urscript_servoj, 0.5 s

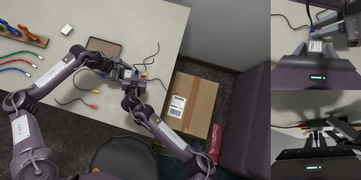R joints 46 4 -80 82 5 -64 65, 558 175 49, 76 23 -60, -28 96 0, 21. L joints 46 54 -56 81 -59 15 -148, 541 216 18, 20 -68 -71, -96 -28 0, 75. Torso joints 643. Camera 302 63 943, 19 9 -98, 43 -90 0
servoj([0.8069, 0.0663, -1.3948, 1.4289, 0.0820, -1.1116, 1.1426]) # right
rq_move(206) # right
servoj([0.8071, 0.9506, -0.9718, 1.4092, -1.0314, 0.2596, -2.5824]) # left
rq_move(81) # left
set_torso([0.643])

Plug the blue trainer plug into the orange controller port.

servoj([0.7878, 0.2165, -1.4127, 1.7209, 0.1209, -1.2525, 1.1224]) # right
servoj([0.8726, 1.0587, -0.9246, 1.4652, -1.1365, 0.3325, -2.5546]) # left
